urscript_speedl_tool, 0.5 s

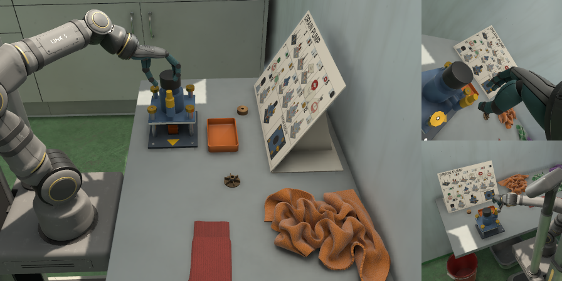R -125 601 984, 27 96 -6, 94 -25 22, 39, tips 13 14 104, 18 66 106, 3 65 106. Base. Camera 809, -1 63 77, 100 1 0

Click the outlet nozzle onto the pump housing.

speedl(in_tool([-0.124, -0.058, -0.059, 0.00, 0.00, 0.00]), a=5)
rq_move(129)
set_thumb([0.000, 0.000, 0.000])
set_index([0.000, 0.000, 0.000])
set_middle([0.000, 0.000, 0.000])
set_base([0.000, 0.000, 0.000])
